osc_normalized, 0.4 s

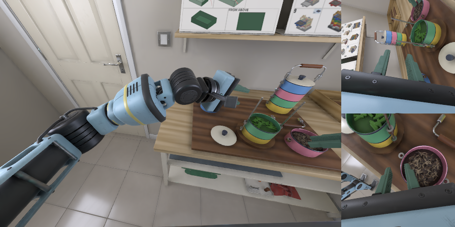R 404 -538 107, 45 35 -82, 60 -80 -1, 29. L 488 -237 255, 23 -92 -31, -8 30 -95, 36. Base. Head -1 43. Camera 183 -3 467, 73 -2 -68, -3 -100 0

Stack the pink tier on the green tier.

[-0.005, -0.011, -0.047, 0.008, 0.000, -0.011, 0.48, 0.000, 0.000, 0.000, 0.000, 0.000, 0.000, 0.34, 0.000, 0.000, 0.000, 0.000, 0.000]
